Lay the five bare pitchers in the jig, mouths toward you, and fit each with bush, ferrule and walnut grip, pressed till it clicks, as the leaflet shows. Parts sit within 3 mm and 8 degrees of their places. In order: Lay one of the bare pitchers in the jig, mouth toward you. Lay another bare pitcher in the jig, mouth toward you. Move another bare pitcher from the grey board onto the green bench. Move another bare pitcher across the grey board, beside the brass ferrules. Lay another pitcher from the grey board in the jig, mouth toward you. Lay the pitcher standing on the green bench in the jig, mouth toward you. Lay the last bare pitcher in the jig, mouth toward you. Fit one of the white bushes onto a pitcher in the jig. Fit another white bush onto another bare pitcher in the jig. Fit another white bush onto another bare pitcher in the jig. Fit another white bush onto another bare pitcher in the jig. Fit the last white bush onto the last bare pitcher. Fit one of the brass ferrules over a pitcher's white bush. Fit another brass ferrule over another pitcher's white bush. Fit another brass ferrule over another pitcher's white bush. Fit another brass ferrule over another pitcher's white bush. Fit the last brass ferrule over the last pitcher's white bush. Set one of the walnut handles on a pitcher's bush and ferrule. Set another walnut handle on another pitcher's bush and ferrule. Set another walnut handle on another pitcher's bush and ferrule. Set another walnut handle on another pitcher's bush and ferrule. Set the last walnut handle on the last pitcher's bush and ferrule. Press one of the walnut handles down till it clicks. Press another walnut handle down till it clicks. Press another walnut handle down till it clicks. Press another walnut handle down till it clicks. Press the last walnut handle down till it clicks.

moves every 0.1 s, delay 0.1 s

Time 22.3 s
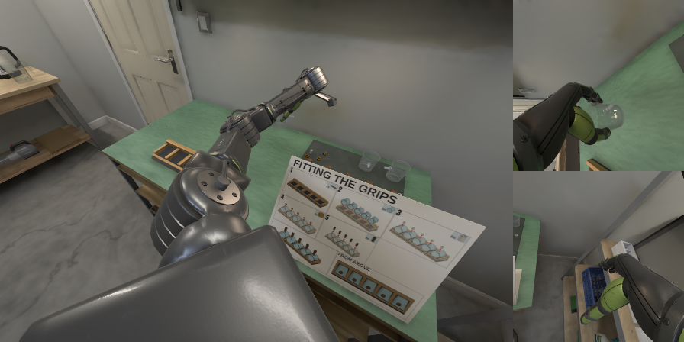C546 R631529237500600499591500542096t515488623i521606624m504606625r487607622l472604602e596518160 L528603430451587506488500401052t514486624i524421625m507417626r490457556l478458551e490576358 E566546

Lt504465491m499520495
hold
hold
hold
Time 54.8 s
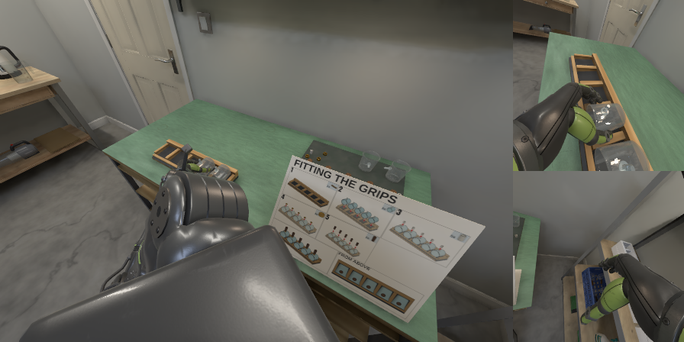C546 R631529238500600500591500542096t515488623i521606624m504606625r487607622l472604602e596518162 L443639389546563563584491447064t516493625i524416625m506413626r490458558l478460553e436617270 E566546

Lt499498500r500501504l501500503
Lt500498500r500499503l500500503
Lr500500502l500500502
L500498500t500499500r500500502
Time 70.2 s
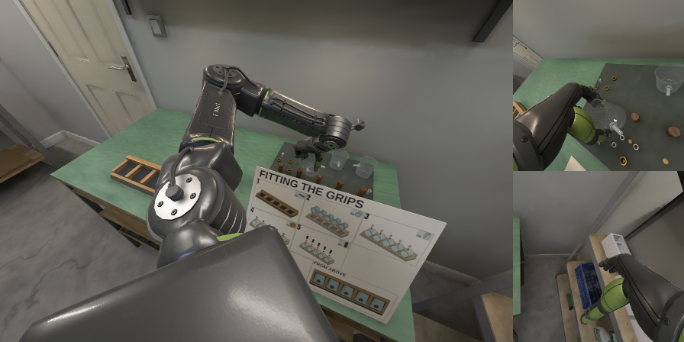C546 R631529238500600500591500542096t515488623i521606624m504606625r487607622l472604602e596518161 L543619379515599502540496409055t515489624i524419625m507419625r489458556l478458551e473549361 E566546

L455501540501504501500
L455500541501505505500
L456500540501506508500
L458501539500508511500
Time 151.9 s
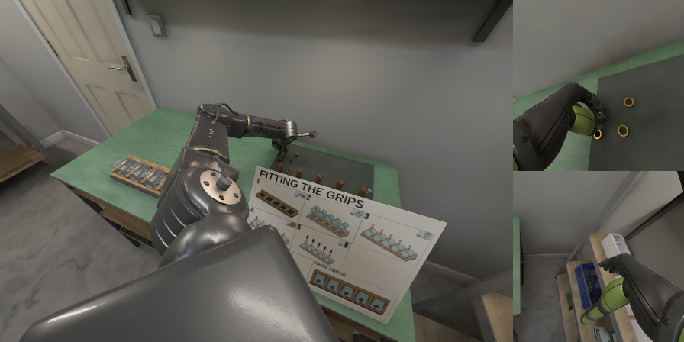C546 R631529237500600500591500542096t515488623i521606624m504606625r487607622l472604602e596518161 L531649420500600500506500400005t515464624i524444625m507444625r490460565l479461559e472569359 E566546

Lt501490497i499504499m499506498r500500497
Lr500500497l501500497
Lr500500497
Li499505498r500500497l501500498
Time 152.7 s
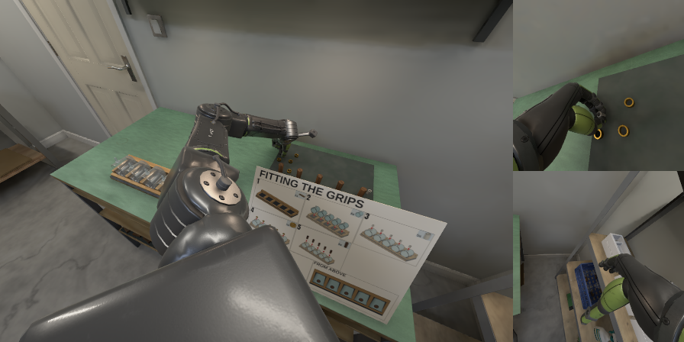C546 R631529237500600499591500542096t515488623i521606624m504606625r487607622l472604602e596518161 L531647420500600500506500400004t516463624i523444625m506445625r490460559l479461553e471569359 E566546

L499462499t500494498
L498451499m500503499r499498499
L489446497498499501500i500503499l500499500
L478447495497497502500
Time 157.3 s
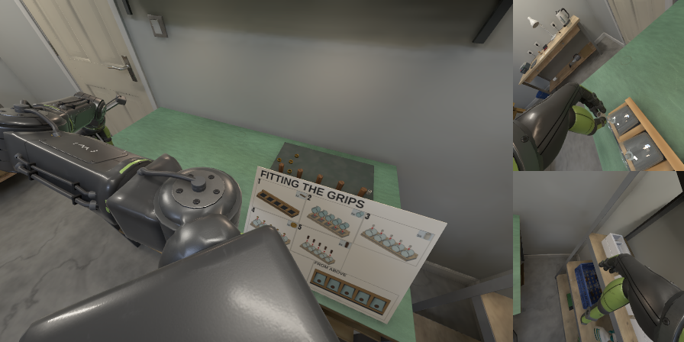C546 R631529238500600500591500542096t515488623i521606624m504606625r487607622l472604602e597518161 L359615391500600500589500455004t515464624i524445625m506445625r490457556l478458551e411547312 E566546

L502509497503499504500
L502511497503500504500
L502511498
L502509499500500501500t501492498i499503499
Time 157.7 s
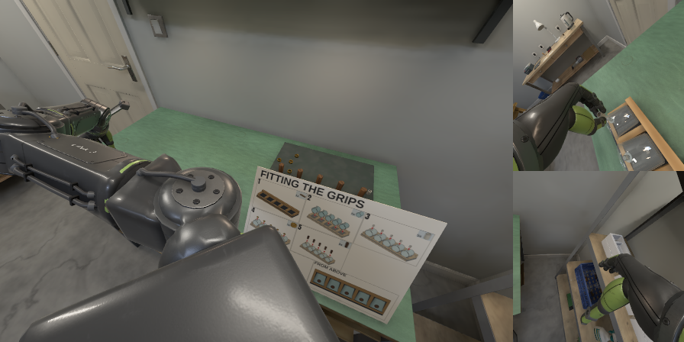C546 R631529238500600500591500542096t515488623i521606624m504606625r487607622l472604602e597518161 L360619390495600503589506456004t515464624i524445625m506445625r490457556l478458551e410548310 E566546

L501506500500500501500
L502503500
hold
L501499499
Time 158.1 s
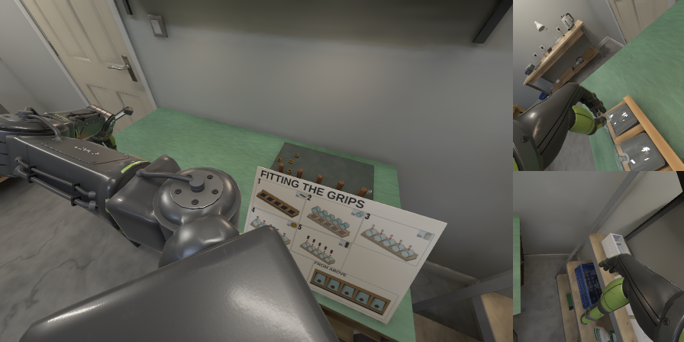C546 R631529238500600500591500542096t515488623i521606624m504606625r487607622l472604602e597518161 L360622390494600503589506456004t515464624i523445625m506445625r490457556l478458551e410549310 E566546

hold
hold
hold
L501499499
L501501499
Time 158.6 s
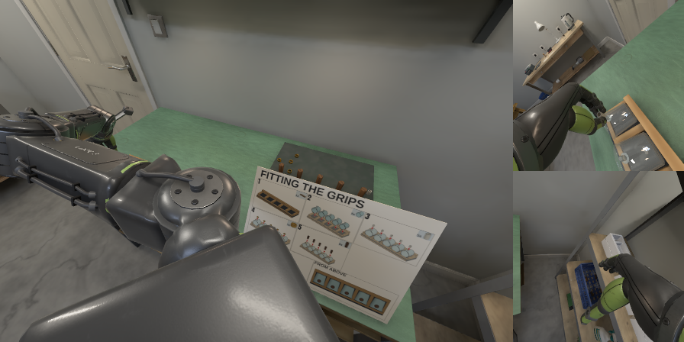C546 R631529238500600500591500542096t515488623i521606624m504606625r487607622l472604602e597518161 L360622390494600503589506456004t515464624i523445625m506445625r490457556l478458551e410549310 E566546

L500503499
L500502499
L499501499
L499501498
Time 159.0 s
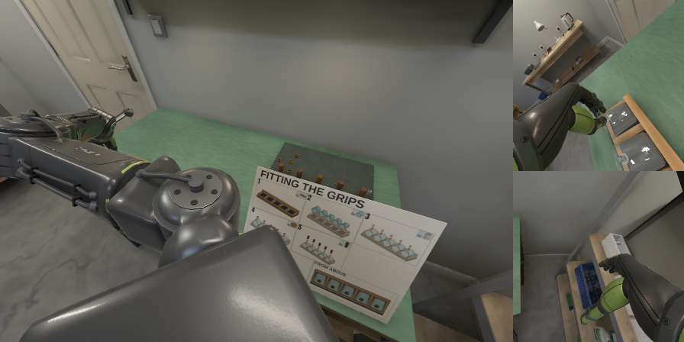C546 R631529238500600500591500542096t515488623i521606624m504606625r487607622l472604602e597518161 L359624390494600503589506456004t515464624i523445625m506445625r490457556l478458551e410550311 E566546

L500501499
L500501499
L501502499
L501503499
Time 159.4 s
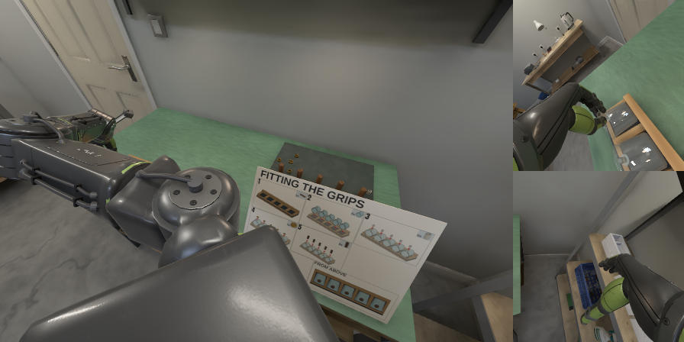C546 R631529238500600500591500542096t515488623i521606624m504606625r487607622l472604602e597518161 L359625390494600503589506456004t515464624i523445625m506445625r490457556l478458551e410551311 E566546

L501503500
L501503500
L500503500
L500503500
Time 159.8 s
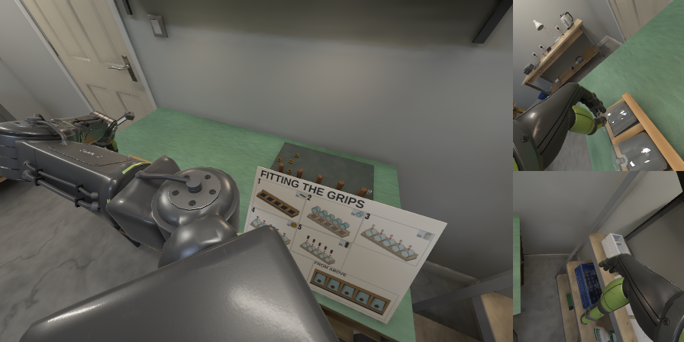C546 R631529238500600500591500542096t515488623i521606624m504606625r487607622l472604602e597518161 L359627390494600503589506456004t515464624i523445625m506445625r490457556l478458551e410553311 E566546

L501503499
L501503499
hold
L501500500
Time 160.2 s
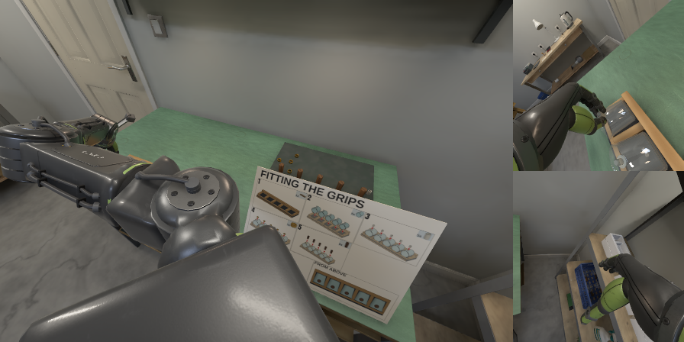C546 R631529238500600500591500542096t515488623i521606624m504606625r487607622l472604602e597518161 L359629390495600503589506456004t515464624i523445625m506445625r490457556l478458551e410554312 E566546

L501501500
hold
L501500499
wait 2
Lt501495498i500502499m500503499
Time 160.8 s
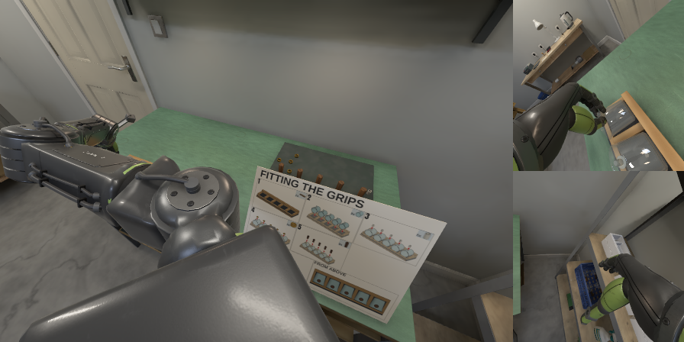C546 R631529238500600500591500542096t515488623i521606624m504606625r487607622l472604602e597518161 L358629390494600503589506456005t515465625i524444625m506445626r490457556l478458551e410554312 E566546

Lt500499500i500501500m500501500
Lt500502500i500498500m500498500
Lt500503500i500496500m500496500
Lt500506500i500493500m500492500r500500501l500500501
Lt500509500i500490500m500489500r500503503l501502503
Lt500506500i500493500m500493500r500502506l501503504
Lr500500504l500501504
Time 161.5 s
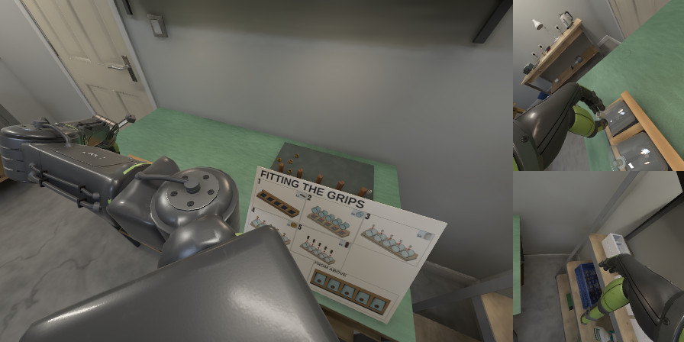C546 R631529238500600500591500542096t515488623i521606624m504606625r487607622l472604602e597518161 L359630390495600503589506456022t515472625i524435625m506435625r490459558l478459553e411554312 E566546

Lr500500503l500501502
Lr500500502l500500502
Lr500500502
Lr500500502l501500502
Lr500500502
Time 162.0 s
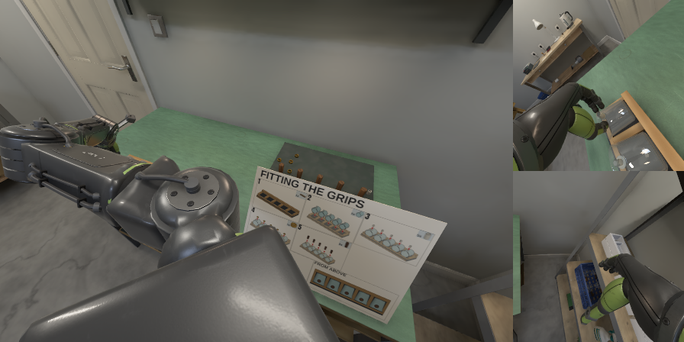C546 R632529238500600500591500542096t515488623i521606624m504606625r487607622l472604602e597519161 L358629390494600503589506456025t515473625i524434625m506434625r490459564l479460558e410554312 E566546

Lr500500502l500500502
hold
L501495500r500501501l500500501
L501487500r500501501
L504478499
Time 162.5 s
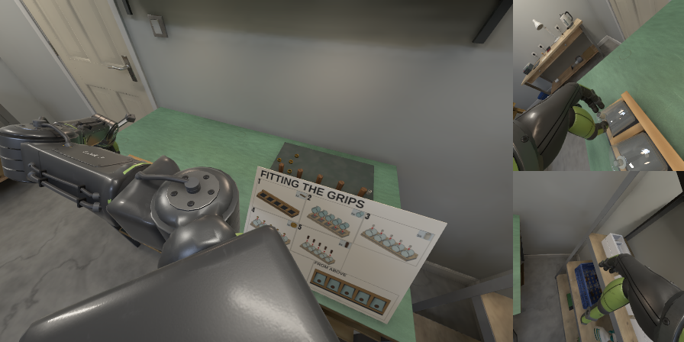C546 R631529238500600500591500542096t515488623i521606624m504606625r487607622l472604602e597518161 L359627390494600503589506456025t515473625i524434625m506434625r490460566l478461559e410553311 E566546

L513470499500502500500
L526471499500503500500
L543484500500505500500
L555496500500506500500
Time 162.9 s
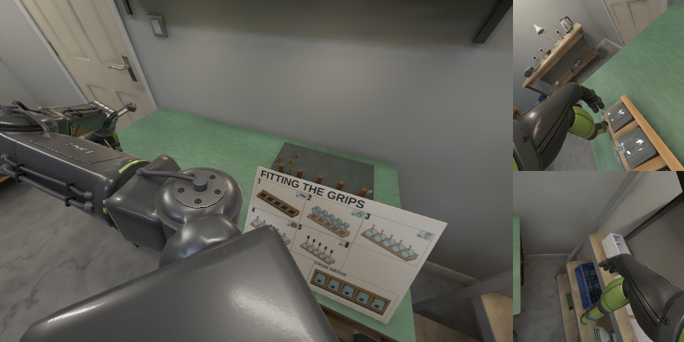C546 R632529238500600500591500542096t515488623i521606624m504606625r487607622l472604602e597519161 L370617391494600503587506452025t515473625i524434625m506434625r490460566l478461559e410543307 E566546

L560501501499507499500
L560502501499507499500
L561502501500507499500
L561502500500507499500
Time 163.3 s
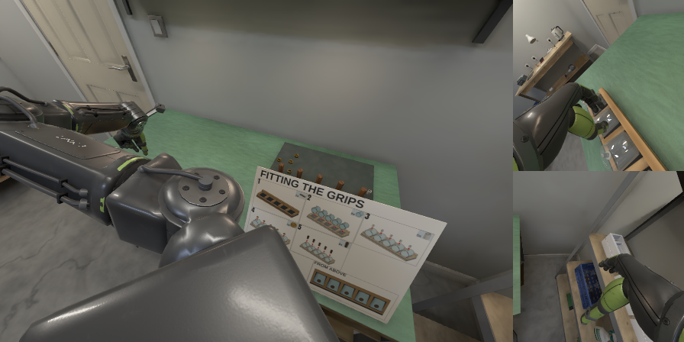C546 R631529238500600500591500542096t515488623i521606624m504606625r487607622l472604602e597518161 L396618391495600503582506443025t515473625i524434625m506434625r490460566l478461559e410538307 E566546

L560501499499507499500
L559501499499506499500
L560501499499507499500
L560502499499507500500
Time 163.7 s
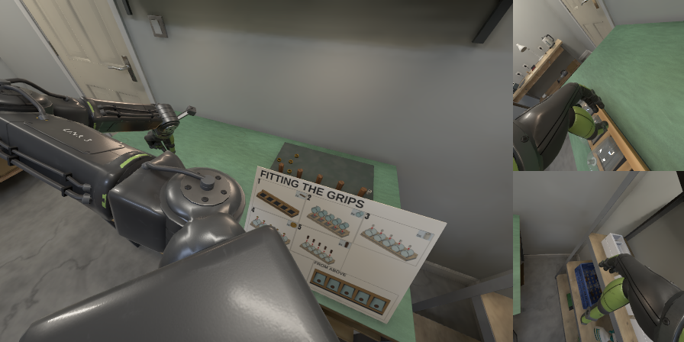C546 R631529238500600500591500542096t515488623i521606624m504606625r487607622l472604602e597518161 L422620391496600503575505434025t515473625i524434625m506434625r490460566l478461559e412537312 E566546

L560502499499507500500
L560501498499507499500
L559501497500507499500e512510525
L559501496500507499500e516511528
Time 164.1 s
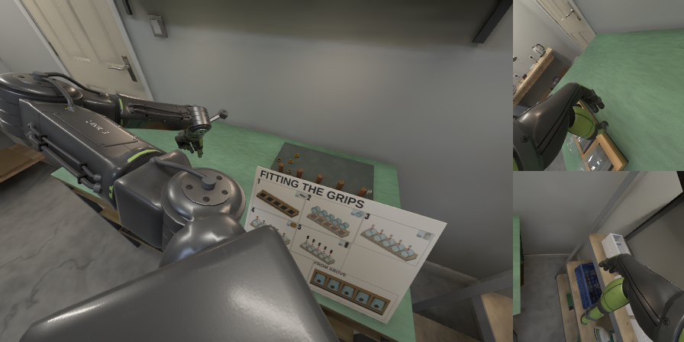C546 R631529238500600499591500542096t515488623i521606624m504606625r487607622l472604602e596518161 L448621391497600502568504427025t515473625i524434625m506434625r490460566l478461559e417540323 E566546

L560501496499507499500e520512531
L559501495499507500500e523513532
L559501495500507500500e526514532
L559501494500507499500
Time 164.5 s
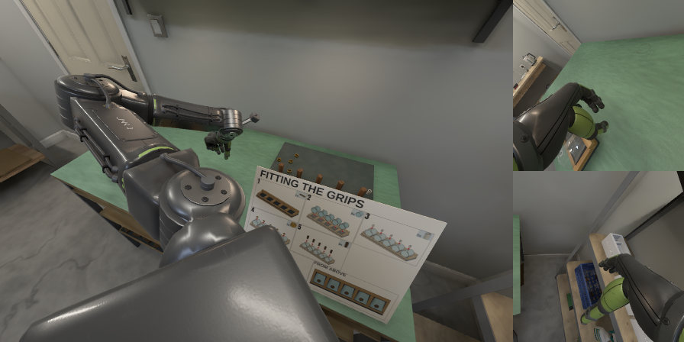C546 R631529238500600500591500542096t515488623i521606624m504606625r487607622l472604602e596518161 L475622389497600502560503420025t515473625i524434625m506434625r490460566l478461559e427545337 E566546

L559501493499507499500
L559501492499507499500
L558501490500506499500
L557501488500506500500
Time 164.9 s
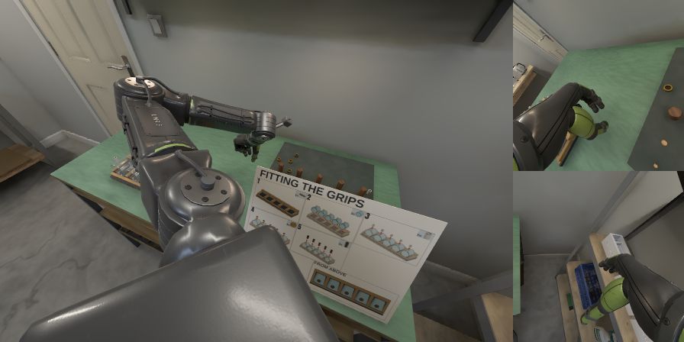C546 R631529238500600499591500542096t515488623i521606624m504606625r487607622l472604602e596518161 L501623386499600501552502414025t515473625i524434625m506434625r490460566l478461559e443551350 E566546

L557501485500507500500
L557501482500507499500
L555501479500507499500
L553501476499507499500e547509512
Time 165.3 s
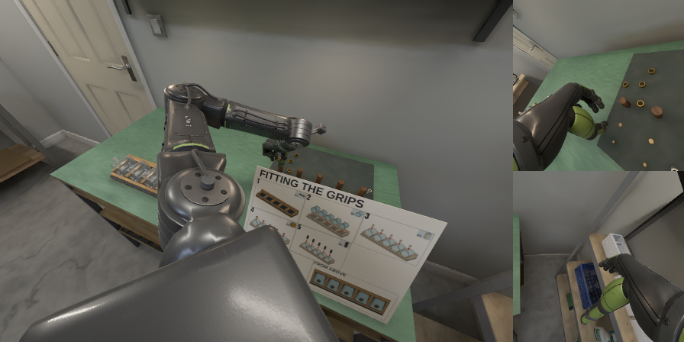C546 R631529238500600499591500542096t515488623i521606624m504606625r487607622l472604602e596518161 L526624379499600501542501409025t515473625i524434625m506434625r490460566l478461559e463558359 E566546

L552501473499507499500
L549504472500506499500
L541514474500505500500
L530522481500504500500
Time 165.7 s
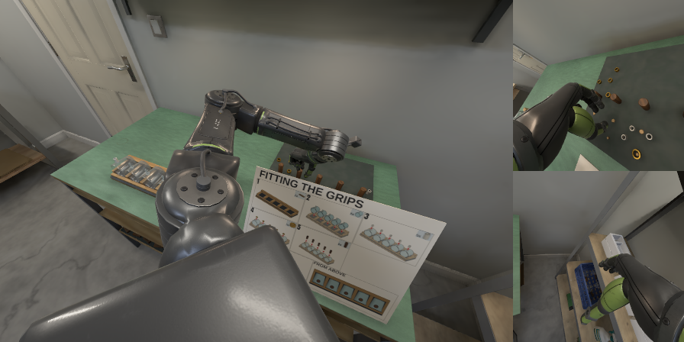C546 R631529238500600500591500542096t515488623i521606624m504606625r487607622l472604602e596518161 L547628368499600500534500406025t515473625i524434625m506434625r490460566l478461559e484563361 E566546

L517527488
L507528494500501499500
L502520498
L500511499
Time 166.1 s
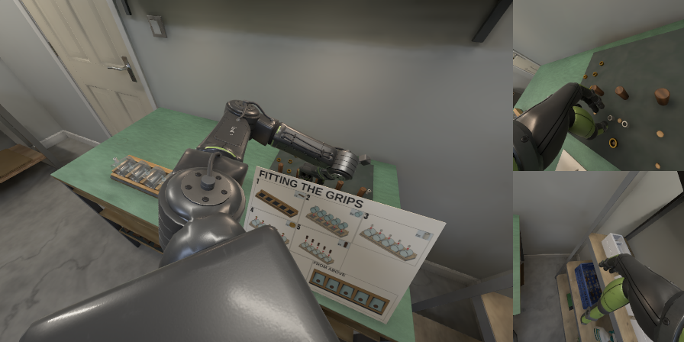C546 R631529238500600500591500542096t515488623i521606624m504606625r487607622l472604602e596518161 L552639365500600500532500405025t515473625i524434625m506434625r490460566l478461559e490568360 E566546

L499505499
L499502499
hold
hold
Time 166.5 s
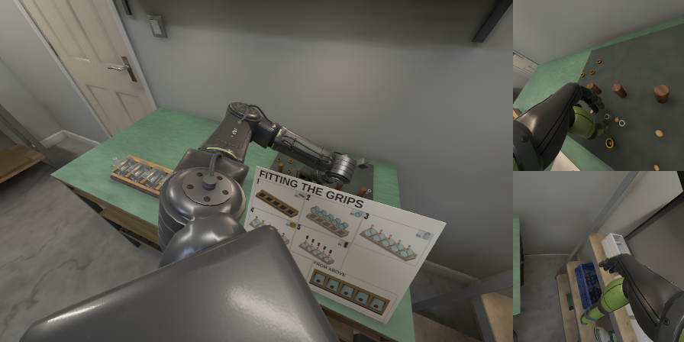C546 R631529238500600500591500542096t515488623i521606624m504606625r487607622l472604602e596518161 L552641365500600500532500405025t515473625i524434625m506434625r490460566l478461559e490569360 E566546

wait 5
L498499499
hold
hold
L500506500
L500512500
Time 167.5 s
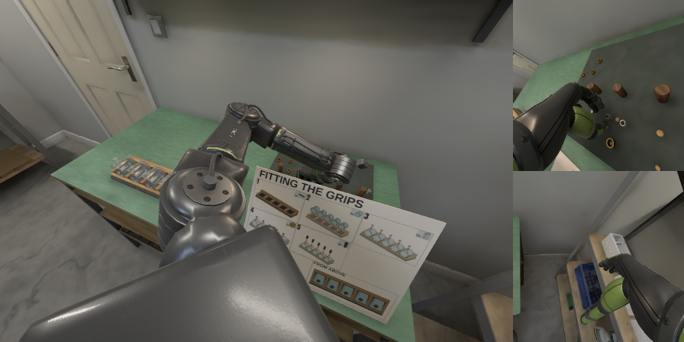C546 R631529238500600500591500542096t515488623i521606624m504606625r487607622l472604602e596518161 L552642365500600500532500405025t515473625i524434625m506434625r490460566l478461559e490569360 E566546

L500513500
L500511499
L500509499
L500507499
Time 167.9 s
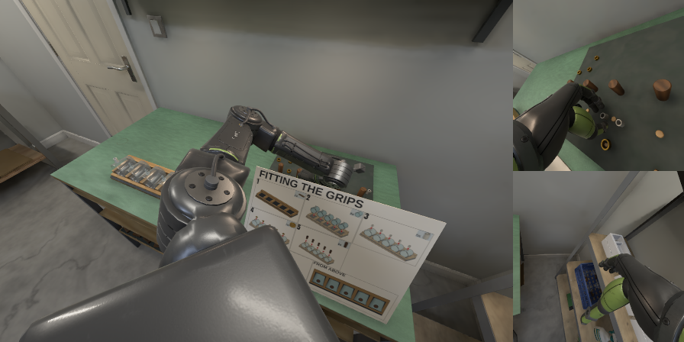C546 R631529238500600500591500542096t515488623i521606624m504606625r487607622l472604602e596518161 L552648365500600500532500405025t515473625i524434625m506434625r490460566l478461559e492572359 E566546

L500503499
L499500499
hold
Lt500494500i500503501m500505500
hold
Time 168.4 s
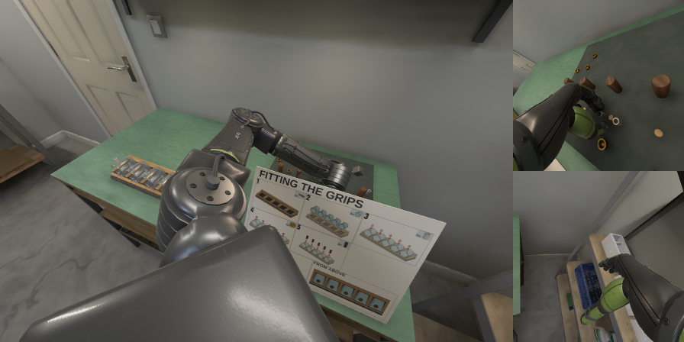C546 R631529238500600500591500542096t515488623i521606624m504606625r487607622l472604602e596518161 L552649365500600500532500405025t515473625i524434625m506434625r490460566l478461559e492572359 E566546

Li500505500m500505500
Lt500495500i500507500m500505500
Lt500495500i500506500m500505500
Lt500495500i500506500m500505500
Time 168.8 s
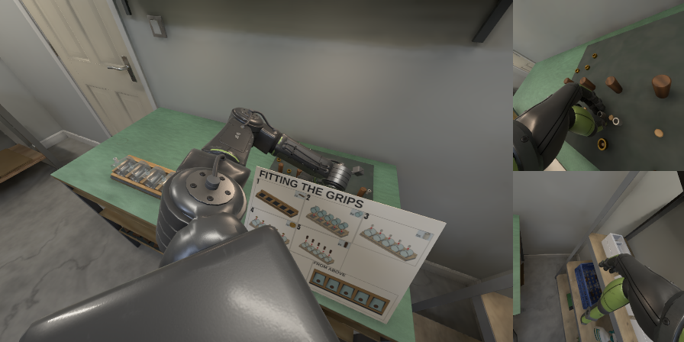C546 R631529238500600500591500542096t515488623i521606624m504606625r487607622l472604602e596518161 L552649365500600500532500405011t515466625i524440626m506441626r490460566l478461559e492572359 E566546

Lt500495500i500507500m500505500
Lt500500499i500502500m500505500
Lt500497499i499503499m500501499
Lt501491497i499505498m500502498r500500499l501500499
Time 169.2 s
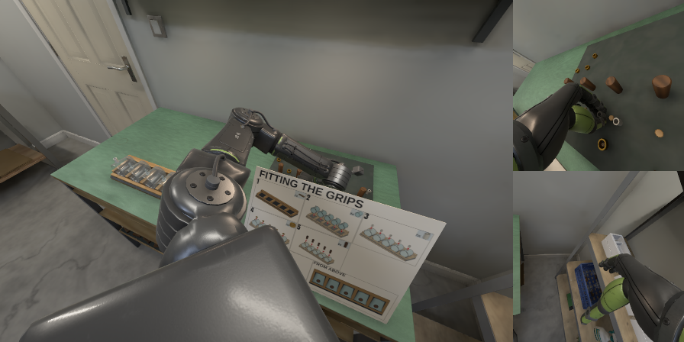C546 R631529238500600500591500542096t515488623i521606624m504606625r487607622l472604602e596518161 L552649365500600500532500405006t515465625i524444627m506445626r490460566l478461559e492572359 E566546

Lt502485495i498507497m500504497r500500497l501500497
Lt502487496m500504498
Lr500500497
Lt501489497r500500497l500500498
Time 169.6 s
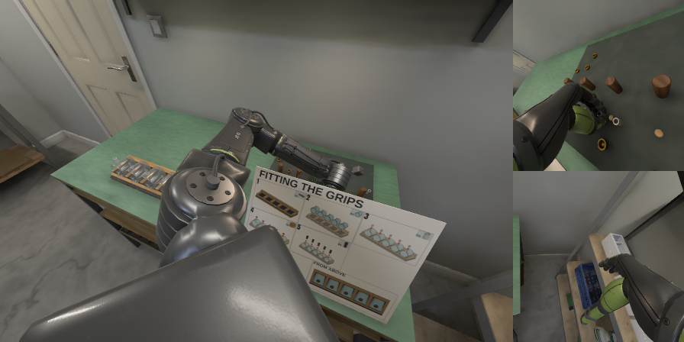C546 R631529238500600500591500542096t515488623i521606624m504606625r487607622l472604602e596518161 L552649365500600500532500405003t515462624i524444626m506445625r490460563l479460557e492572359 E566546

Lm500505498l500500498
Lr500500497l500499498
hold
L500493499t502490497m499504498r500499497l500499498
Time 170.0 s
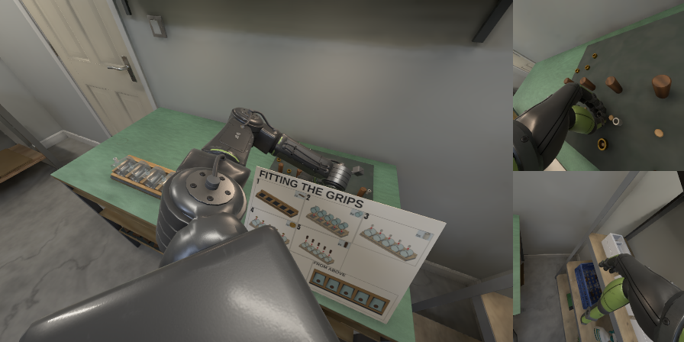C546 R631529238500600500591500542096t515488623i521606624m504606625r487607622l472604602e596518161 L552649365500600500532500405003t515463624i524444626m507445625r490460560l479460554e492572359 E566546

L499483499t502491497i499506498m499503498l500499498
L499470499t501492497l500499498e497487503
L499456499t501492498m500502499r500499499e495481504
L494448500500499500500r500498499
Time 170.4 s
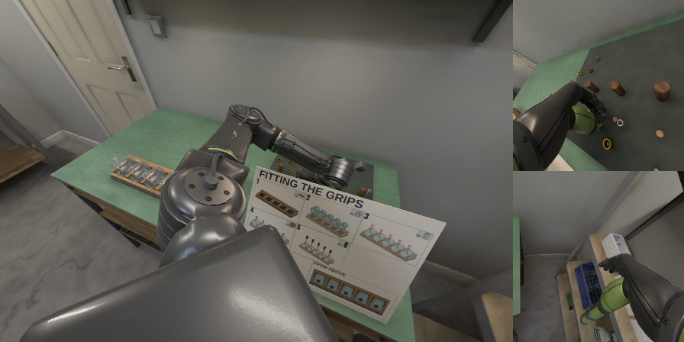C546 R631529238500600500591500542096t515488623i521606624m504606625r487607622l472604602e596518161 L552640365500600500532500405003t515463624i524444626m506445625r490459558l478459552e490567360 E566546

L484446502500497500500t501492498m500503499
L469455505500494501500t501491497
L453470509500490501500t501490497
L443483511500488500500r499499499
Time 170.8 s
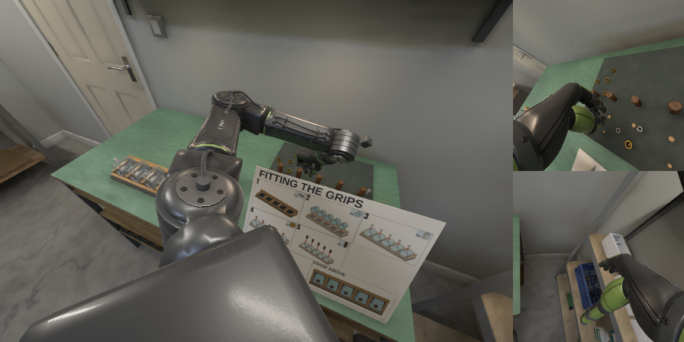C546 R631529238500600500591500542096t515488623i521606624m504606625r487607622l472604602e596518161 L542619367500600500538500408003t515462624i524444626m506445625r490458557l478458552e476560361 E566546

L440490510500487500500i498507498l500500499
L439493509500486500500
L439495508499487501500
L439495508499487501500
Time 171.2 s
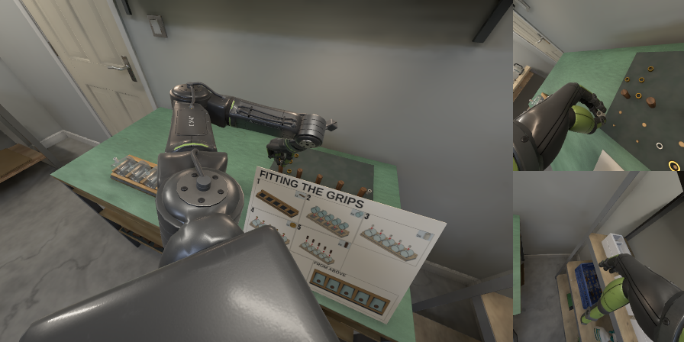C546 R631529238500600500591500542096t515488623i521606624m504606625r487607622l472604602e596518161 L516615372500600500556500417003t515462624i524444626m506445625r490457556l478458551e453554355 E566546

L439495506500487500500e450487474
L439496505500487500500e452489470
L438496505500487500500e456489466
L438497505500487500500e461488464
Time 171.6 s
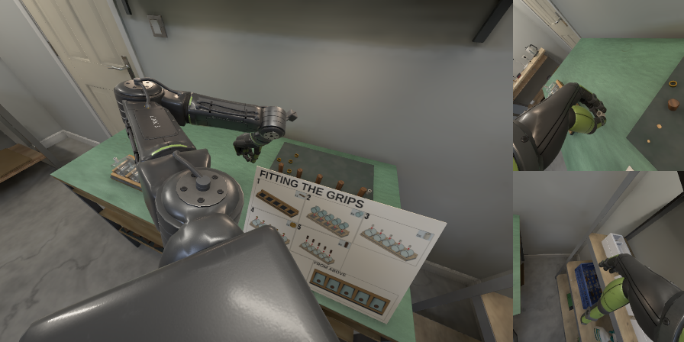C546 R631529238500600500591500542096t515488623i521606624m504606625r487607622l472604602e596519161 L489614375501600500571499430003t515462625i524444626m506445625r490457556l478458551e432549342 E566546

L439497505500487501500e464489463
L439497504500487501500e471490464
L439498504500486500500e473492463
L439498504500486500500
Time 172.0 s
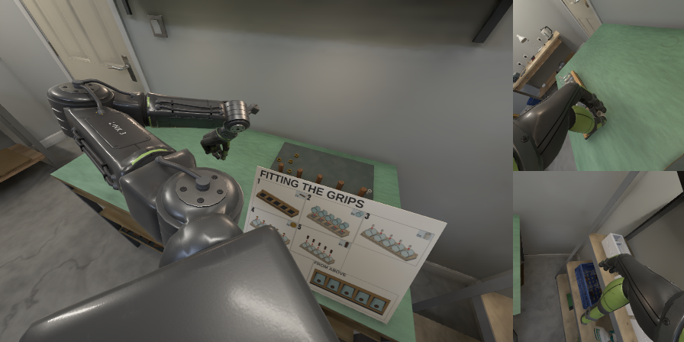C546 R631529238500600500591500542096t515488623i521606624m504606625r487607622l472604602e596518161 L462613377500600499584500446003t515462625i524444626m506445625r490457556l478458551e418544325 E566546

L439498504500487501500
L438498503501487501500
L439498503501487500500e489498474
L439498503500487500500e491500478
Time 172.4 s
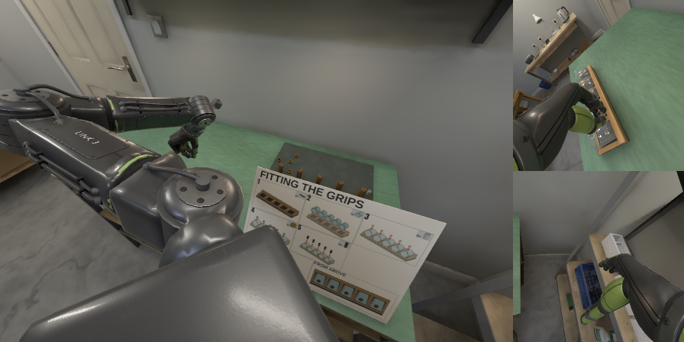C546 R631529238500600500591500542096t515488623i521606624m504606625r487607622l472604602e597519161 L435613379500600500593500464003t515462625i524444626m506445625r490457556l478458551e411542312 E566546

L439499503500487500500e494501484
L439499503500487501500e496501489
L440498503500487501500e497503493
L442498503501487501500
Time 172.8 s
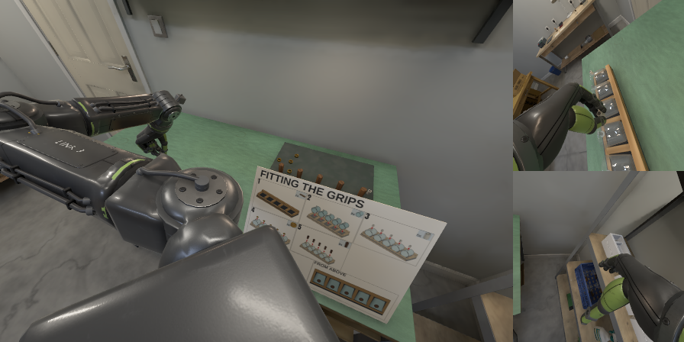C546 R631529238500600500591500542096t515488623i521606624m504606625r487607622l472604602e597518161 L408612381500600499599499483003t515462625i524444626m506445625r490457556l478458551e409542306 E566546

L443499503501487501500
L449499502500489500500
L459499502500491500500
L472502502501494501500
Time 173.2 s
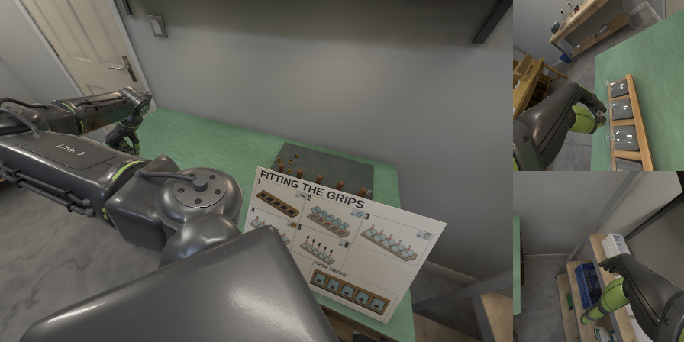C546 R631529238500600500591500542096t515488623i521606624m504606625r487607622l472604602e597519161 L383612382501600499600499501003t515462625i524444626m506445625r490457556l478458551e410545308 E566546

L486506501500497501500
L496506500500499501500
L500503500
hold
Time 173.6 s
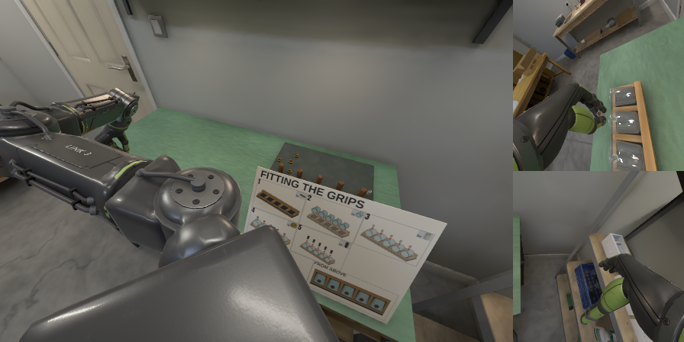C546 R631529238500600500591500542096t515488623i521606624m504606625r487607622l472604602e597519161 L377615382501600500600500506003t515462625i524444626m506445625r490457556l478458551e410547309 E566546

L501499499
hold
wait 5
L502499500
hold
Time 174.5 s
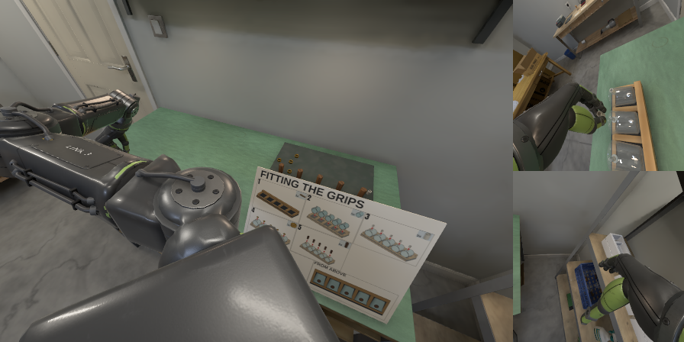C546 R631529238500600500591500542096t515488623i521606624m504606625r487607622l472604602e597519161 L377615382500600500600500506003t515462625i524444626m506445625r490457556l478458551e410547310 E566546

hold
hold
L502503499500500503500
L503508500501500505500
L504510501501500504500
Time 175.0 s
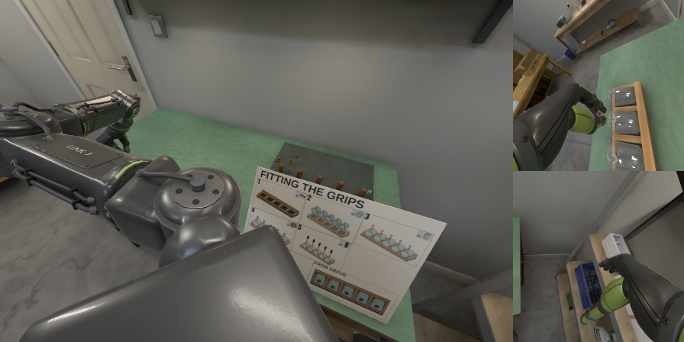C546 R631529238500600500591500542096t515488623i521606624m504606625r487607622l472604602e597519161 L378617382497600500600503506003t515462625i524444626m506445625r490457556l478458551e410547310 E566546

L503510500500500503500
L502509500500500502500
L501507500
L500504499
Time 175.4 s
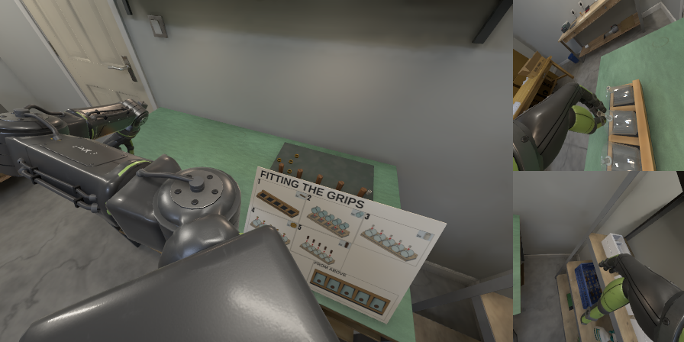C546 R631529238500600500591500542096t515488623i521606624m504606625r487607622l472604602e597519161 L378621383493600500600507506003t515462625i524444626m506445625r490457556l478458551e410549312 E566546

hold
L501498499t502492497
hold
hold
